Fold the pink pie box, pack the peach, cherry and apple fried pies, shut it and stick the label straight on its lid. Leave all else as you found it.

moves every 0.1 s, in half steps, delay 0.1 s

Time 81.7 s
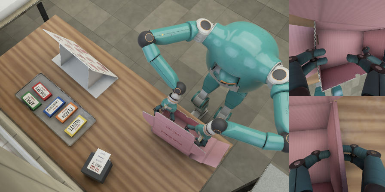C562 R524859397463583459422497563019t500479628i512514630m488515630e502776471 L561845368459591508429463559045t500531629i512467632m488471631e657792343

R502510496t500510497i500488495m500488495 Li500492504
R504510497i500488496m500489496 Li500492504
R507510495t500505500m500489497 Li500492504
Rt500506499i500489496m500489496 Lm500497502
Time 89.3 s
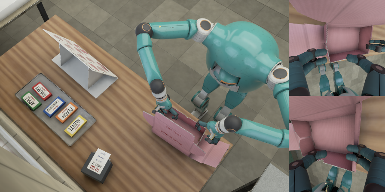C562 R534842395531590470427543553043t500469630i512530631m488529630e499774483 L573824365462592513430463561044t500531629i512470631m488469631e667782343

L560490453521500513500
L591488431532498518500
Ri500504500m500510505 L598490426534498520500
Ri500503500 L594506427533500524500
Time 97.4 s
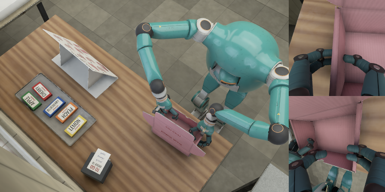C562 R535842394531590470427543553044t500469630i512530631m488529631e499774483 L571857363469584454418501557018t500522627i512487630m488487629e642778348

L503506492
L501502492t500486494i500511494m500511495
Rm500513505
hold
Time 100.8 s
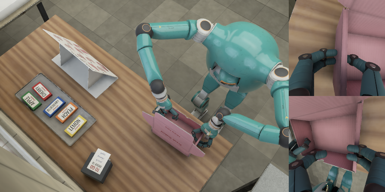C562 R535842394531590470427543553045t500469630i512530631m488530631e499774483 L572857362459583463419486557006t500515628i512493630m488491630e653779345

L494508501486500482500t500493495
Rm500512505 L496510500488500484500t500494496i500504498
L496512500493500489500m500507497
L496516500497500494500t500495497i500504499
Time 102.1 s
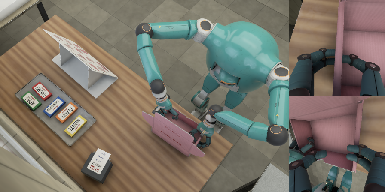C562 R535842394531590470427543553044t500469630i512530631m488530631e499774483 L571860362471583453418503557005t500514626i512492631m488492630e641780347

L498484500t500501500i500499500m500499500e500482504
L498476500502500498500t500503499i500497499m500497499
L498470502512502498500t500504500i500496499m500496499
L498458502527506495500t500508501i500488499m500490499
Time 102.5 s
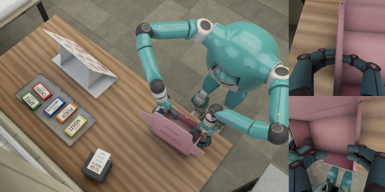C562 R534842394531590470427543553045t500469630i512530631m488530631e499774483 L571857362471584454418503557008t500515627i512490632m488490631e642777348

L498446502541508493500t500515503i500483499m500480500
L497440508551510492500i500482499
L488448517556510501500t500508502i500489500m500489500
R501520504 L479462524559510509500m500496500
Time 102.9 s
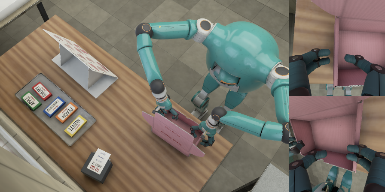C562 R535842394531590470427543553044t500469630i512530631m488530631e499774483 L571846364473594481421490561037t500528629i512475630m488474630e653771347

R501490504 L476484527553508515500t500501501
R508460503498498498500m500511505 L478500528542506515500
R532450486499498508500m500506502e512466483 L488518519525504511500t500500499
R556464469500498516500m500494497e525456449 L499524506t500500499
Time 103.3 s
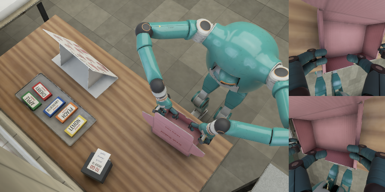C562 R535838395531590470426543553049t500469630i512530631m488540635e499773484 L566841371463591519428460556044t500531630i512470630m488470630e660776344

R572498457503500521500m500490495 L514500500502500500500e514494500
R568530454503502521500 L527474493i500499501m500498502
R549560466500502514500 L535462462500498502500m500498502
R527588481499500506500m500498499 L543470429498500504500
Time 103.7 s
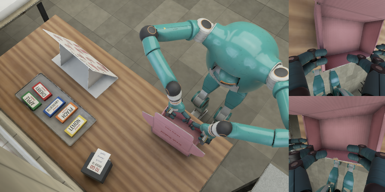C562 R548837387519594472421531553046t500469630i512530631m488532632e506765469 L568839371462590522429456555044t500531629i512470630m488470630e663775344

R513602492500500502500 L546482405495500505500
R509598493 L545488395495500505500
R506578497 L548490391495500505500
R502556500 L548490393495500505500e543500507
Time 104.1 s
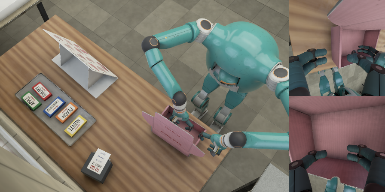C562 R553856384516595472420529553045t500469630i512530631m488531631e508775460 L578834353458589520431455556045t500531629i512470631m488469631e677776345

R500542500e503518488 L535490398495500505500e524500505
R500538500 L516492403495500505500e498506498
R502532500 L480498417
R502528500m500503505 L447504439
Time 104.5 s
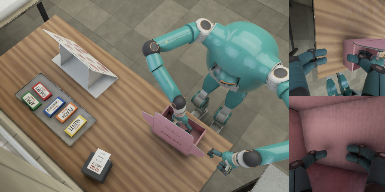C562 R553864384515595471420529553043t500469630i512530630m488527627e508778458 L585831331454587517433453558045t500531629i512470631m488469631e682776346

Rm500504506 L430504483
Ri500501502m500505507 L431500520
Ri500502502m500506508 L457500523
Rm500507508
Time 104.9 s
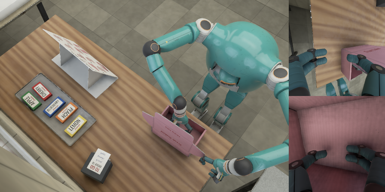C562 R553864384514595473420527554042t500469630i512529629m488527626e509778457 L573831326454587517433453558045t500531629i512470631m488469631e669779344

Ri500503502m500508509 L498502498
Ri500503502
Rm500509510 L500502502
Ri500503502m500510510 L513502522504494502500
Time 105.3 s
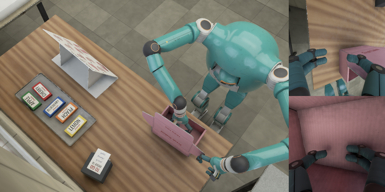C562 R553864384514595473420527554042t500469630i512529630m488527627e509778457 L571831327454587517433453558045t500531629i512470631m488469631e668779344

L527504544505488505500
Ri500503502m500511511 L531506556509482509500
Rm500512511 L527508562511478511500t500500501e561488512
R502530500m500513511 L512508562511476511500e549486512
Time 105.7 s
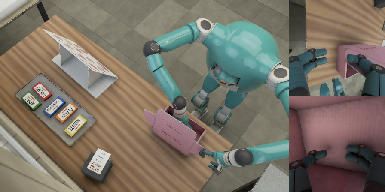C562 R553864384514595473420527554043t500469630i512530631m488527628e509778457 L576831335449585515430449550045t500531629i512470631m488469631e677778345

Rm500513510 L498506564511474511500e533490508
Ri500501500 L484508565513474512500e518496504
Rm500514509 L468502561510472515500e500490502
Ri500500499m500514509 L457502555508470515500
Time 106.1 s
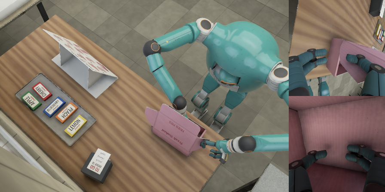C562 R553864384514595473420527554044t500469630i512531632m488527630e509778457 L575833350438578510427438529043t500530630i512470631m488469631e685775347

L446500546506468515500
Ri500499499m500515509 L438500531504466517500
L432502516502466516500t500502500
Rm500516509 L430502499502466516500
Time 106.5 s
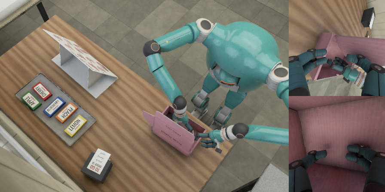C562 R553864384514595473420527554044t500469630i512531631m488528630e509778457 L566833358429571498430430510043t500530630i512470631m488469631e679775345

L430504483500468514500t500502500
Rm500517509 L433508471500472512500t500502500e438534494
L444512467501476510500e450526498
L465508475499484506500
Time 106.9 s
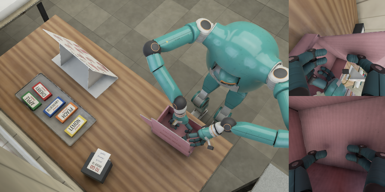C562 R553864384514595473420527554044t500469630i512531631m488528630e509778457 L552833355424563482437423494045t500531629i512470631m488469631e666783343

Rm500517508 L491504491500496502500
Rm500518508 L529500510501512494500
L560496520500524488500t500501501
L575494515498532484500
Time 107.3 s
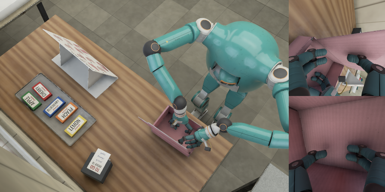C562 R553864383514595473420527554044t500469630i512531631m488528629e509778457 L550833354424562480438422493045t500532629i512470631m488469631e664784343

L576496505498534482500
Re493520505 L570496489500534484500e566450518
L566496472500534484500t500499500e556460519
L562488475495534479500
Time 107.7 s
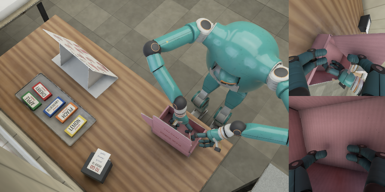C562 R553864383514595473420527554044t500469630i512531631m488529629e509778457 L566832356429570496430429510046t500532630i512470631m488469631e679774346

Rm500518509 L559478499487536474500
L556470521482536468500
L556466533478536465500
L556464537476536463500
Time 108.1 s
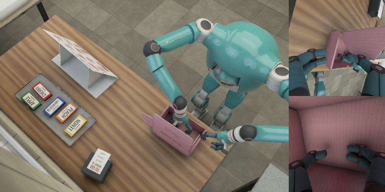C562 R553864383514595473420527554044t500469630i512531631m488529629e509778457 L582827357446584507423448538045t500532630i512470631m488469631e687767349

L554464537476534463500
L539474527481526471500
L517490510
L502500500
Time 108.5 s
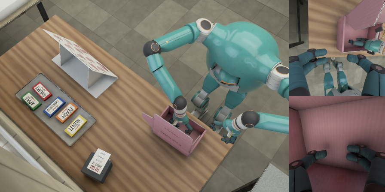C562 R553864383514595473420527554044t500469630i512531631m488529629e509778457 L592821364466594503425471559045t500532630i512470631m488469631e685763350

L498502498500500498500
hold
hold
R498516500
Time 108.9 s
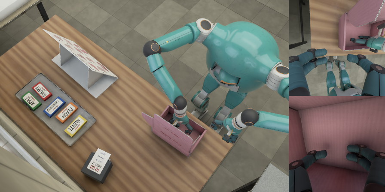C562 R553864383514595473420527554044t500469630i512531631m488529629e509778457 L593821365468595502425473560045t500532630i512470631m488469631e685763350

R495488495
R488452497m500518507
R484416502m500513503 L498500500
R487390506m500494497 L474506515e472490497
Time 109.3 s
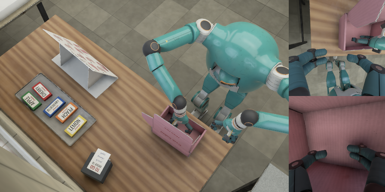C562 R552859383515595473420528554051t500469630i512531631m488543638e508776459 L592821364468595503425473560045t500532630i512470631m488469631e685763350

R487386510m500487495 L439518535e427488491
R471402525m500486494 L412528545e397492489
R448432544 L403532548502500500500e388500494
R430456562 L400532546e385506502
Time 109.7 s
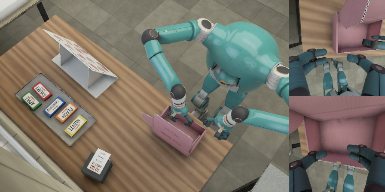C562 R548836386515595471420529553047t500469630i512531631m488534633e506765468 L581824370468595503425473560045t500532630i512470631m488469631e671761349

R418472572498498498500m500498499 L396532541504500500500e384512510
R410480575 L401538538e387520516
R406486571498500498500 L411550535504502500500e401528518
R403492548497500496500 L436564526
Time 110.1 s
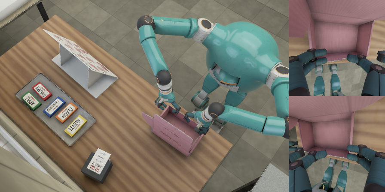C562 R531828400516594470420530552045t500469629i512531631m488531631e501764489 L559831379469595505425472559045t500532630i512470631m488469631e646764350

R393506521493498493500 L464588516502500500500
R385516500491498489500 L483600508
R381522487492498487500 L489604507
R386522480491498489500e492530469 L495588507
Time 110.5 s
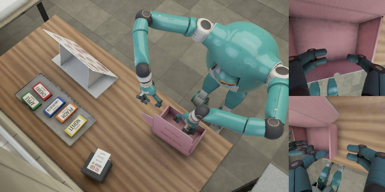C562 R508828405522591466422538550045t500469630i512531631m488530631e498769500 L549848383469595507425471559045t500532630i512470631m488469631e633773352

R393520472493498491500 L498564504
R413512453495498493500 L500546500
R442508432 L502542500
R485502426 L502534500
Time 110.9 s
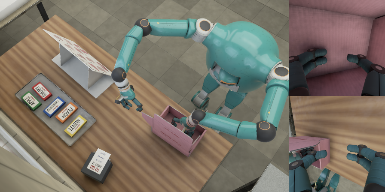C562 R486831398530587462425547546045t500469630i512531631m488530631e497776489 L548863384468595507425471559044t500532630i512470631m488471629e630781352

R529502433 L502532502
R536502454 Lm500496505
R517500480 Lm500495506
Li500498502m500494507
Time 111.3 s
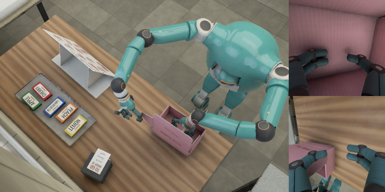C562 R488832385530587462424547546045t500469630i512531631m488530631e500779476 L548864384470595505424473560042t500532630i512471629m488474626e629781352

R496502498 Lm500493508
R496502498498500500500 Li500497503m500492509
Lm500491509
L500528502503500504500m500490510
